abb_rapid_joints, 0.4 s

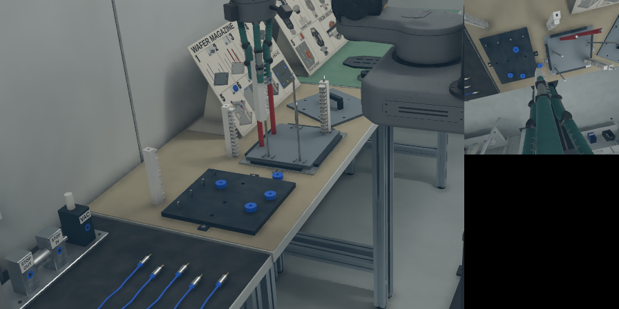R joints 10 -16 7 135 -11 44 -35, 455 2 274, 0 1 -100, 49 -87 0, 26. Torso joints 936. Base. Camera -254 1369 841, 46 -77 -45, -88 -46 -10
MoveAbsJ [9.9,-16.3,7.0,135.0,-10.9,43.9,-34.8], vmax, fine, tool0;
g_MoveTo 26.4;
Set_torso [935.5];
Set_base [0.0,0.0,0.0];

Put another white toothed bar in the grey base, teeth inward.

MoveAbsJ [23.7,-21.7,-3.1,137.0,-14.4,54.0,-67.6], vmax, fine, tool0;
g_MoveTo 0.0;
Set_base [0.0,-0.1,0.0];
